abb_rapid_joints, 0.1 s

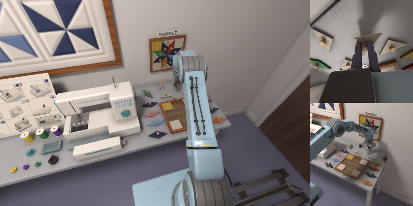R joints 14 63 -4 60 -9 52 -16, 744 -195 60, 20 -6 -98, -29 -96 0, 13. Torso joints 491. Camera 16 164 717, 65 -18 -74, -27 -96 0
MoveAbsJ [14.0,63.0,-4.4,60.2,-8.5,52.5,-16.0], vmax, fine, tool0;
g_MoveTo 12.7;
Set_torso [490.8];

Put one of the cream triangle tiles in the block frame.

MoveAbsJ [18.2,56.7,0.5,72.7,-8.6,45.3,-25.3], vmax, fine, tool0;
g_MoveTo 9.9;
